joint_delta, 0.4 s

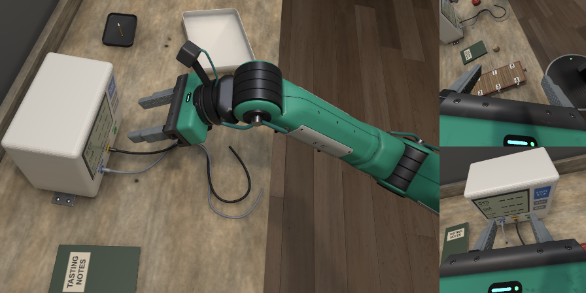R joints 7 44 14 111 -139 65 9, 625 -526 154, 84 -4 -55, -6 -100 -1, 60. L joints 55 26 -42 109 -85 86 -57, 514 4 240, -16 -73 -66, -83 46 -31, 110. Torso joints 657. Camera 525 -177 671, -6 -52 -85, -99 -7 11

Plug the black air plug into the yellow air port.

R499515517522516525510500
